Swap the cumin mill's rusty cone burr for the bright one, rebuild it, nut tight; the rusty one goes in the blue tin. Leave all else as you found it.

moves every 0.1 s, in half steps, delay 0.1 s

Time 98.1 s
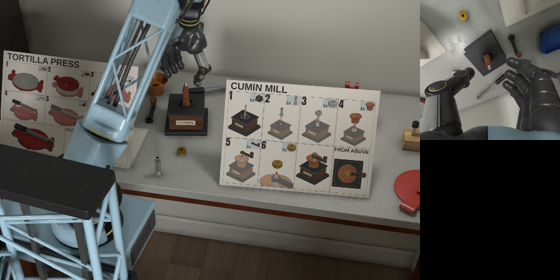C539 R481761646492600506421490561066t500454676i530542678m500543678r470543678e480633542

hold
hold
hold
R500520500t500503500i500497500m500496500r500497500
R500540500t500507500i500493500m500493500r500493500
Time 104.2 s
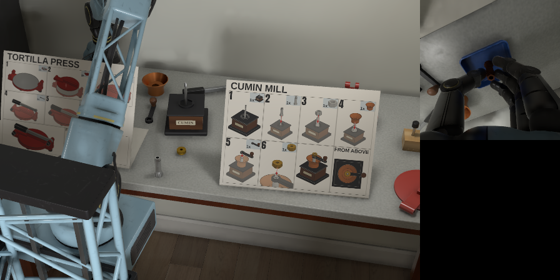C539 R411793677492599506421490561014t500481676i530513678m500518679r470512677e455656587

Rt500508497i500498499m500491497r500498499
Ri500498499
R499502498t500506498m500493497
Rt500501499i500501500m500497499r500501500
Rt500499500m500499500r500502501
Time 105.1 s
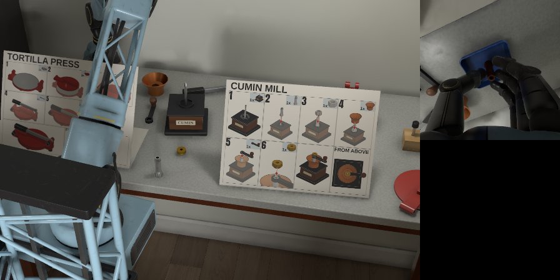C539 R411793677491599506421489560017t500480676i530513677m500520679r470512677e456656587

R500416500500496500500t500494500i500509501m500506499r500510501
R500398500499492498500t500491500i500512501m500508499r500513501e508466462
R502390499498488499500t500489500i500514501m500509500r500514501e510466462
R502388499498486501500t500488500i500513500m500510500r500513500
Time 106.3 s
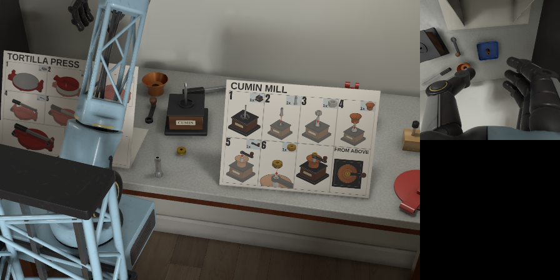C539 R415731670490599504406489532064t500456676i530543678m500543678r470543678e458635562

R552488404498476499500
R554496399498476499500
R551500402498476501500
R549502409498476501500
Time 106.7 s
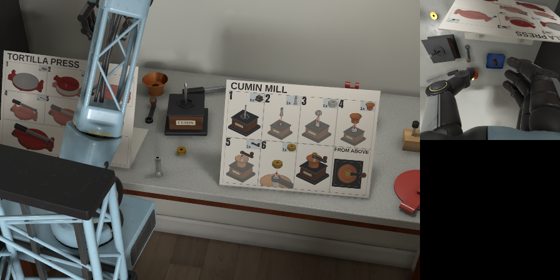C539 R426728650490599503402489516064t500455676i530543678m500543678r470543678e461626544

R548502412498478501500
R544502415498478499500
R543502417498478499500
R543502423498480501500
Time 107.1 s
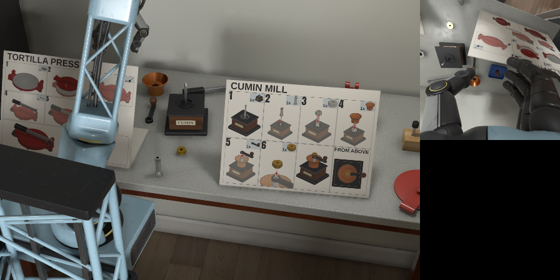C539 R436728632490599501401490499064t500455676i530543678m500543678r470543678e458619526

R541500426498480501500
R539500426498480499500
R537500427498482499500
R538500429498482501500
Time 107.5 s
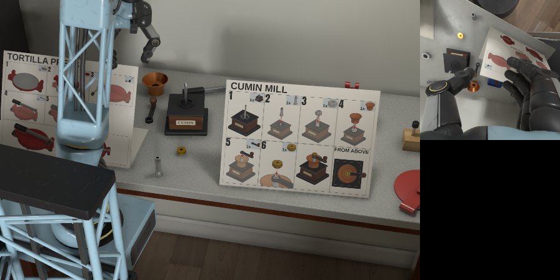C539 R444728616490599499402490485064t500455676i530543678m500543678r470543678e446614512

R539502431498484501500
R537502431498484499500
R536502429498482499500
R540514422498480499500
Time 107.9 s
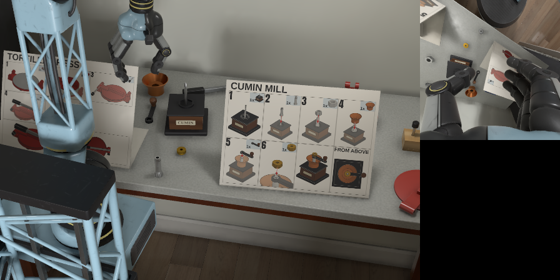C539 R451729603489599498404489474064t500455676i530543678m500543678r470543678e425612505

R545532417498480499500
R538562429499480498500
R526586451500480500500
R516600475498480501500
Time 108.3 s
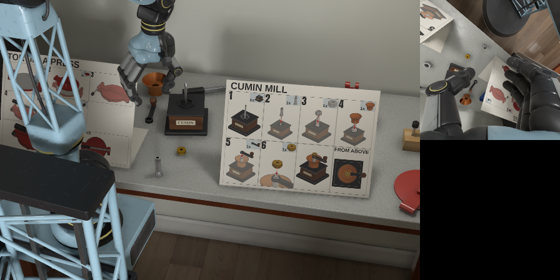C539 R460738586490599496410490459065t500455676i530543678m500543678r470543678e414613502

R508600491498482499500
R502596499499484498500
R498592501501486498500
R499590502501488498500
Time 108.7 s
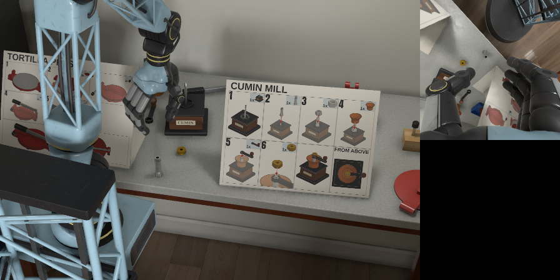C539 R461756584490599494415488448065t500455676i530543678m500543678r470543678e436612506

R499590502502490499500
R499588502502490499500
R500574500
R498554501502496499500
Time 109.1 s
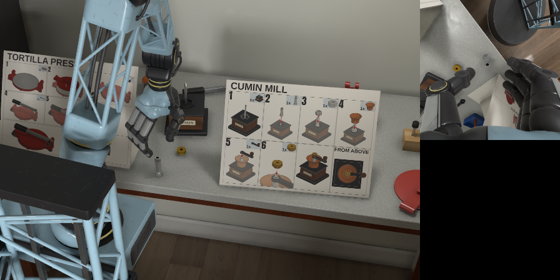C539 R461778584491599493420489441065t500455676i530543678m500543678r470543678e460617515

R498530501
R500512500
R500502500499500498500
hold
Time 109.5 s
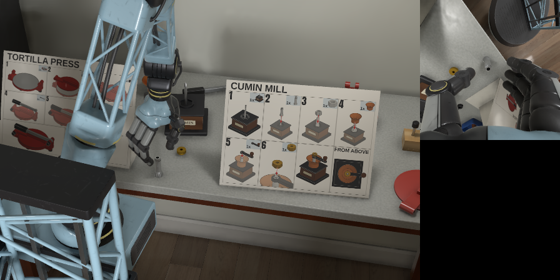C539 R461783584491599494421489440065t500455676i530543678m500543678r470543678e467620521

hold
hold
hold
R501514504t500504500i500497500m500496499r500497500
R500528506t500507500i500493500m500493499r500493500
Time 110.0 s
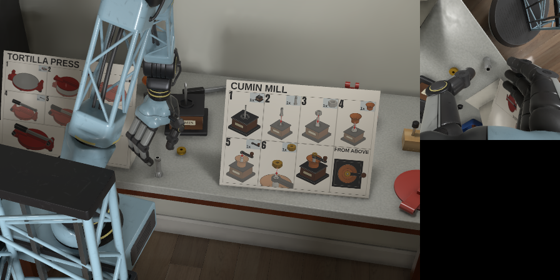C539 R461783584492599493421489440065t500455676i530543678m500543678r470543678e467620521

R499536504t500510500i500490500m500490500r500490500
R500536500t500512500i500489500m500489500r500488500
R500534500t500512500i500488500m500489500r500488500
R501532502t500512500i500488500m500488500r500488500
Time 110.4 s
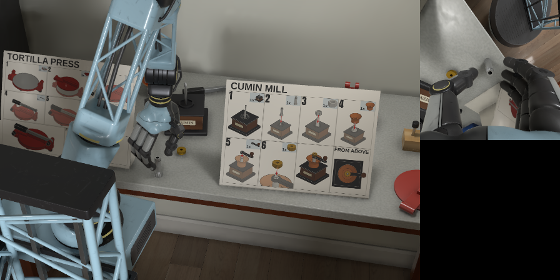C539 R461790585491599493421489440047t500464676i530534678m500534678r470534678e472624527

R500520500t500512500i500489500m500488500r500488500
Rt500512500i500489500m500489500r500488500
Rt500502500i500499500m500499500r500499500
Rt500506498i500497499m500497499r500497499
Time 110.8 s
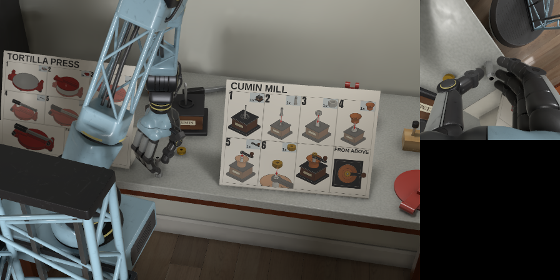C539 R461794585491599493421489440020t500477676i530521678m500520678r470520678e475626531

Rt500510496i500495498m500495498r500495498
Rt500514495i500492498m500492498r500492498
Rm500492498
Rt500509497m500491497
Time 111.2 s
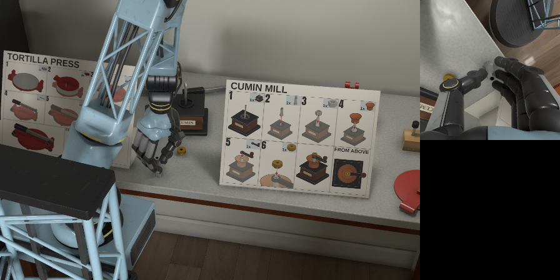C539 R461794585492599493421489440014t500483674i530516677m500520678r470515677e474626531

Rt500508497i500497499m500488496r500497499
R500498500i500498500
R500496500
R500488500t500508497
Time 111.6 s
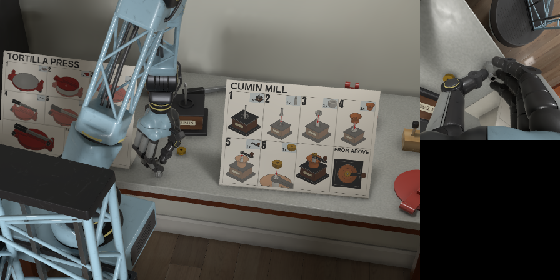C539 R461794585492599493421489440013t500484674i530511676m500521678r470511676e474626531

R500468500
R501444502500502500500
R506420507500510500500
R515404516500518500500
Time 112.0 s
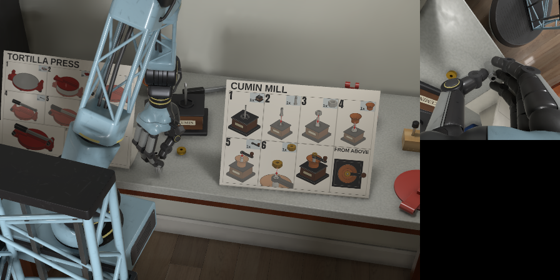C539 R461788585492599494421490440013t500484674i530511676m500521678r470510676e470623525

R525402530501526502500
R536410546501534502500
R546422560499540502500
R551434571498544501500i500499500m500486496
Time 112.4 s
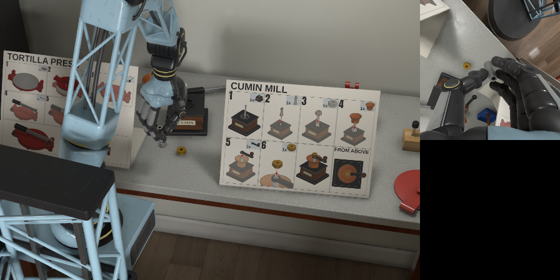C539 R466768591491600496411490455013t500485674i530511676m500521678r470510676e458617514

R550444579498546501500
R546452587500548500500
R537458593500550500500e541518534
R530464598500548500500
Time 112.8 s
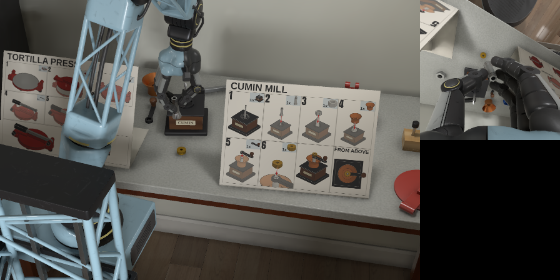C539 R476756607490599498401489487013t500484674i530510676m500521679r470510676e461618518

R521474602500546500500
R513480604502542499500
R503488607502538499500
R499494600502532499500
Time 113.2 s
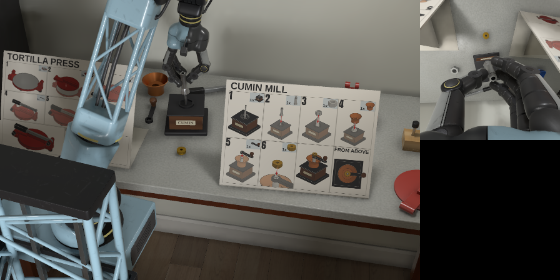C539 R481750629489599501403489521013t500484674i530510676m500520679r470510676e470624529

R498512573502522499500
R497522542502512499500
R499518517
R500508506
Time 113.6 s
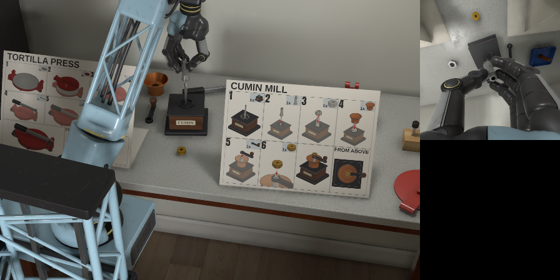C539 R481751645490599503408489538013t500484674i530510676m500520679r470510676e474629541

R500502500502500499500
hold
Rt500508498m500486495r500499500
hold
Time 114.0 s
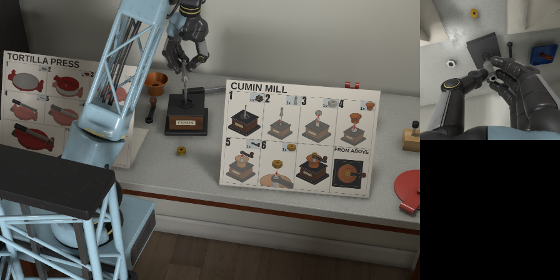C539 R480753646490599504408489538013t500484674i530510676m500520679r470510676e474630542

hold
Rt500509497i500499500m500485495r500499500
hold
Rt500508497m500486495
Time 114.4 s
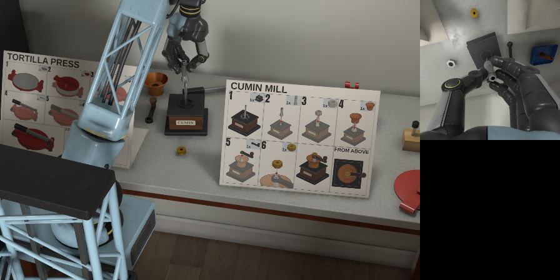C539 R480753646490599504408489538013t500484675i530510676m500520679r470509676e474630541

R500500500t500506498i500501501m500488496r500501501
R502502499t500505499i500502501
R502504499t500504499m500489497r500502501
R502508499t500503499i500502501m500491497r500502501
R500510500i500503501m500492498r500503501
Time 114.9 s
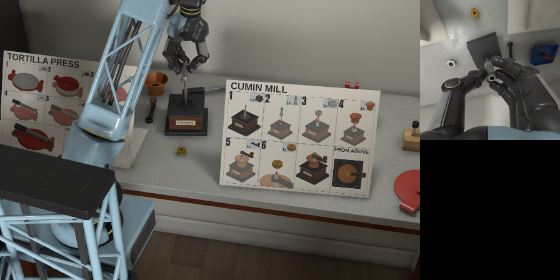C539 R481753646490599504408489538014t500483676i530511677m500519679r470510676e474630542

R500514500t500502499m500493498
R499518498m500494498
R501524498t500502499i500502500r500502500
R503532497m500495498
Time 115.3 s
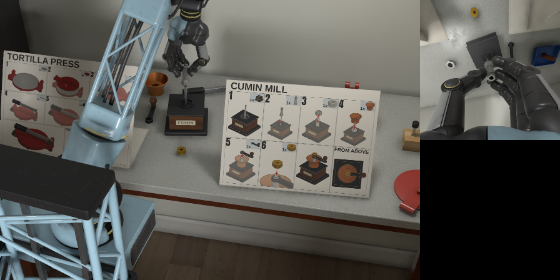C539 R481756646490599504408489538014t500482676i530513677m500519679r470512677e475631543

R503544497t500504498i500501500m500494498r500501500
R502554499t500506498i500499500m500493498r500499500
R502558499t500509496i500497499m500491497r500497499
R502558499t500512495i500495498m500488496r500495498
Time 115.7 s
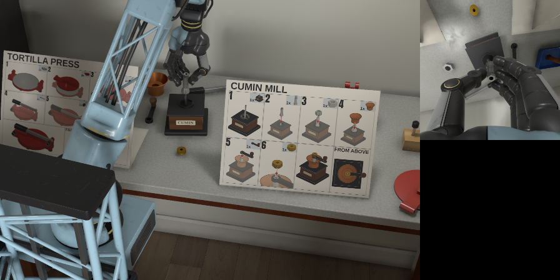C539 R481765645490599504408489538014t500482676i530514677m500520679r470513677e478634546

R501544498t500510496r500496499
R501528498t500508497i500498499
R502514499t500507498m500488496
R502508499t500506498m500489496r500501500
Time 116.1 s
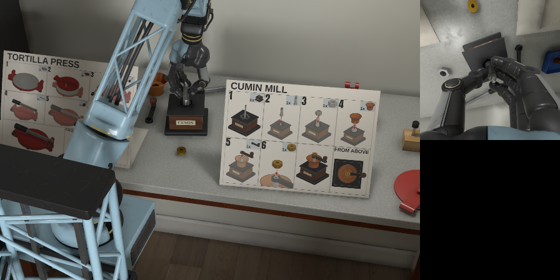C539 R481775645490599504408489538013t500485675i530510676m500521679r470509676e481637550

Rt500505499i500501501m500489497
R499502498t500503499i500502501m500490497r500502501
Rt500502499r500502501
Rt500501499i500502501m500491497r500502501
Rm500493498
Rt500501500i500501500m500498500r500500499
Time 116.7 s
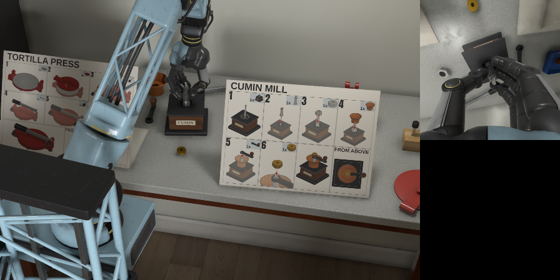C539 R481776645490599504408489538014t500484675i530512677m500521679r470511677e481637550

Rt500501500i500499499m500501500
R502502499500498500500t500499500i500500499
R500496500m500501500r500501501
R500472500t500498500i500502500r500502501
R502444499t500497500i500504500m500503499r500504500
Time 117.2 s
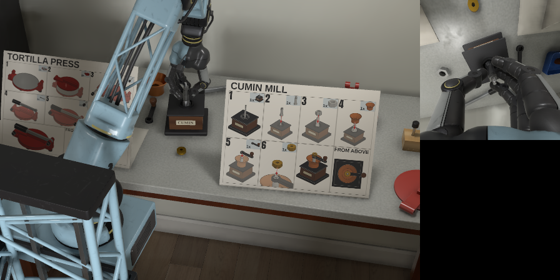C539 R481775645490599504408489537017t500483675i530512676m500523680r470511676e481637550

R510418499500504500500t500493500i500508501m500506499r500509500
R524410497500510500500t500490500i500512501m500508499r500513501
R558438498498520499500t500487500i500514501m500509499r500515501
R593476498498530499500t500487500i500514501m500509499r500514501
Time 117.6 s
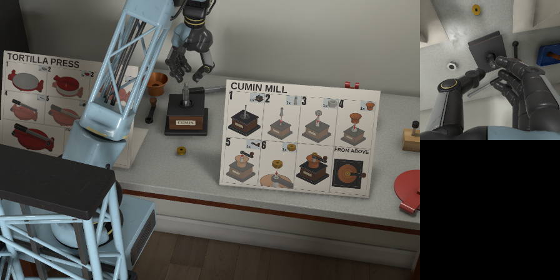C539 R485759645491599505410490542030t500476676i530521677m500529679r470521677e477632544

R612508499498538499500t500487501i500513501m500510500r500513501
R611524495498542499500t500487500i500513500m500511500r500512500
R595546496499544496500t500487500i500512500m500511500r500512500
R583570499499546496500t500489500i500511500m500509500r500511500
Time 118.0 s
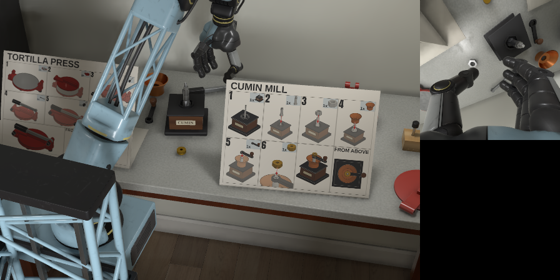C539 R507760645493600505425491565056t500461676i530537678m500541678r470537678e481634544

R568590499497546497500m500505500
R558598498497542497500m500501500e534544540
R543604498499538496500m500499500
R529602500499532498500
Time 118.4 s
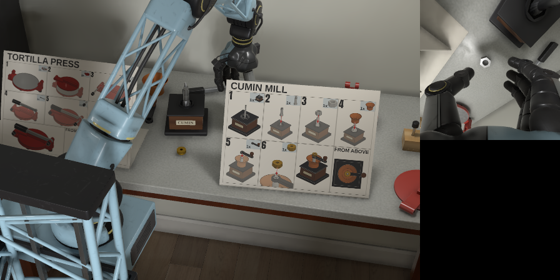C539 R521779644496600505449494586071t500453676i530545678m500547678r470545678e488643552

R515584500499520498500
R506562500501510498500
R499534498
R499514498
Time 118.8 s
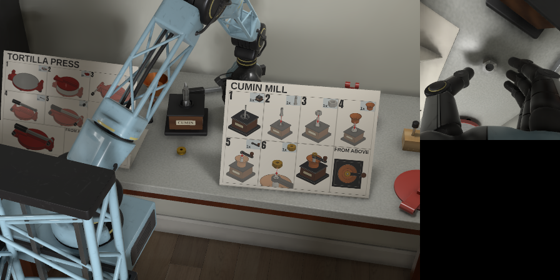C539 R525795644497600505461495592070t500453676i530546678m500546678r470546678e493651559

hold
hold
hold
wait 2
R499514502t500504500i500497500m500496500r500497500
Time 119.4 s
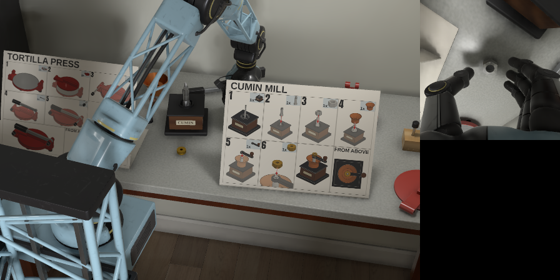C539 R525796644498600505461494592070t500453676i530546678m500546678r470546678e493651560

R499528502498502501500t500507500i500493500m500493500r500493500
R500536500t500510500i500490500m500490500r500490500
R500530500t500512500i500488500m500489500r500488500
R499516498t500512500i500488500m500488500r500488500
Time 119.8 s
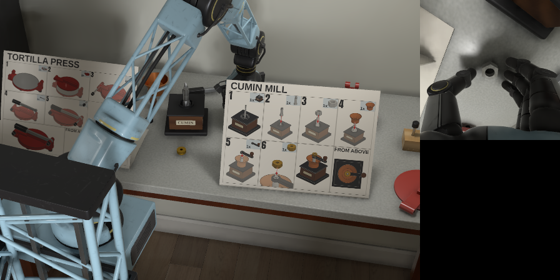C539 R524802644498600504462495592056t500459676i530539678m500539678r470539678e494654562

R500506500t500512500i500488500m500488500r500488500
Rt500503499i500499500m500499500r500499500
Rt500507498i500497499m500497499r500497499
Rt500512496i500494498m500494498r500494498
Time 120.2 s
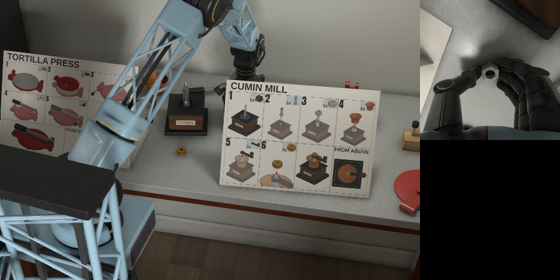C539 R524803644498600504462495592037t500470676i530529678m500529678r470529678e494655563

Rt500516496i500491498m500490498r500491498
Rt500513496
Rm500489498
Rt500510497i500497500m500486497r500497500
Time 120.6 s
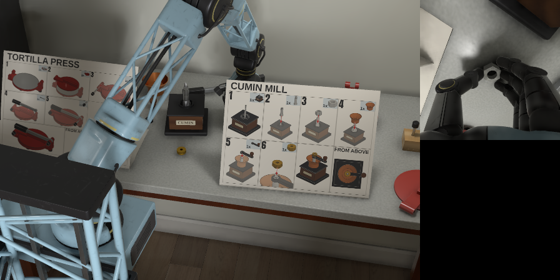C539 R524803644498600504462495592031t500476674i530521676m500530679r470521676e494655563

hold
R500496500
R500490500i500498500m500485496r500498500
R500472500
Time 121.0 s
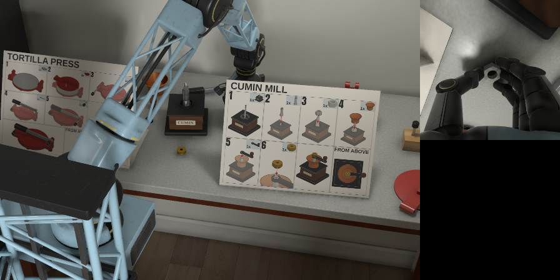C539 R524802644498600504462495592031t500477674i530519676m500531679r470519676e494655563

R498450501t500508498i500499500m500487497r500499500
R494422500t500506499i500501500m500488497r500501500
R485404500500498500500t500505500i500502501r500502501
R475398501500496500500t500503500i500503501m500490498r500503501
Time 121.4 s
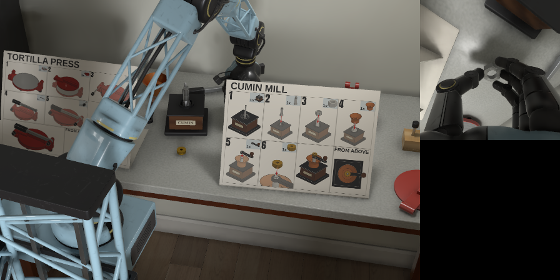C539 R524790644498600505461495592031t500476675i530518676m500531679r470518676e492650559

R467402501500496500500t500502500i500504501m500491498r500504501
R459406501500496500500t500502499m500492498
R447412503498496501500t500501499m500493498
R432424503498494501500i500502501r500502501
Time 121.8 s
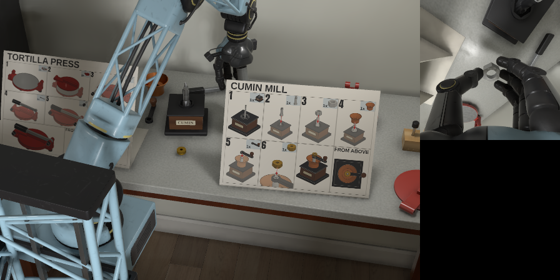C539 R516770645498600505459494591032t500474676i530522677m500529679r470522677e483639551

R422438503498494501500m500494499
R409458503499494502500t500505498i500501500m500492498r500501500
R401474503501496502500t500508498i500498499m500491498r500498499
R399490504500496500500
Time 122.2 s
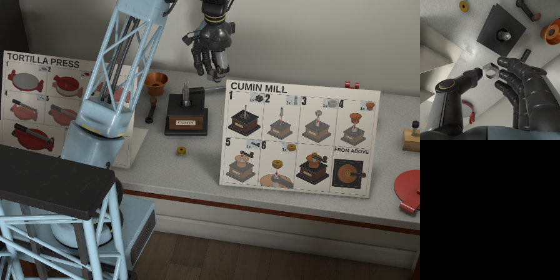C539 R499758645498600505455495589032t500473676i530523678m500528679r470523678e473632547

R404498505498496501500t500509497i500497499m500490497r500497499
R430514503
R461524501501498502500t500507498i500499500m500491498r500499500
R485518500
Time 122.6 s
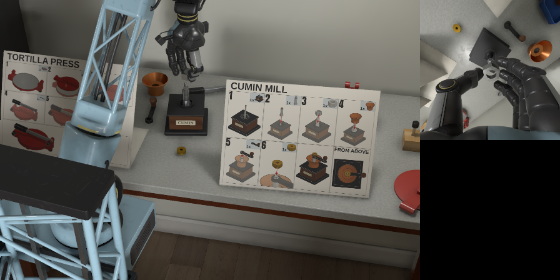C539 R482760646498600504453495588031t500475675i530520677m500529679r470520677e465629546

R494508500t500505499m500491498
Ri500501501r500501501
Rt500504499m500492498
Rt500503499i500502500r500502500
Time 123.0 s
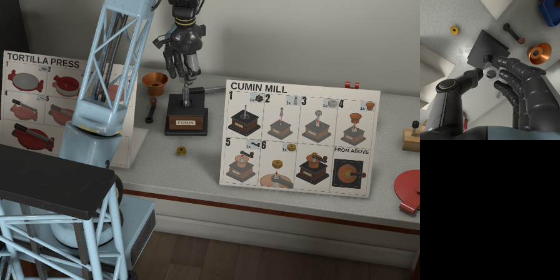C539 R480761646497600505453495588032t500474676i530521677m500529679r470521677e465629547

Rt500502499i500502500m500493498r500502500
Rm500494498
Rm500493498
Rt500506499i500499500m500492498r500499500
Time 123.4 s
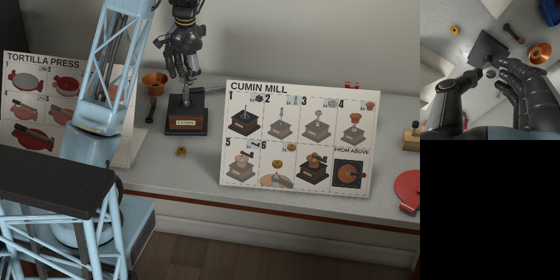C539 R480761646497600505453495588032t500473676i530523677m500528679r470523677e465629547

Rt500510497i500497499m500490497r500497499
Rt500513496i500495499m500489497r500495499
R501500498t500511496i500497499r500497499
R503500495502498501500t500508498i500499500m500490498r500499500
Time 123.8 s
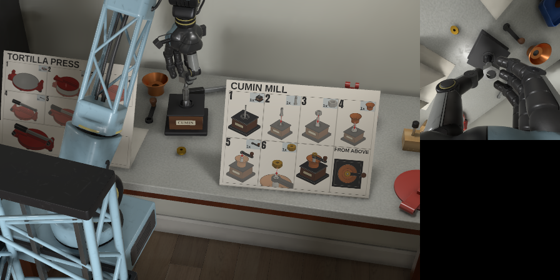C539 R480761646497600505453495588031t500475676i530520677m500529679r470520677e465629547

R503504495t500504499i500502501m500491498r500502501
R501510498t500502500i500503501m500492498r500503501
R500522500t500501500i500503501r500503501
R500530500m500493498
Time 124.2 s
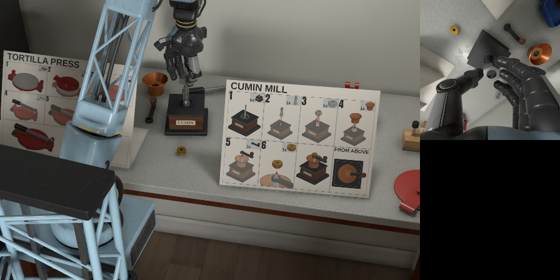C539 R481762645497600506452493587032t500475676i530520677m500530679r470520677e465629547

R502532499t500501499i500502500r500502500
R500532500m500494499
R498538501
R500544500t500504499m500494499
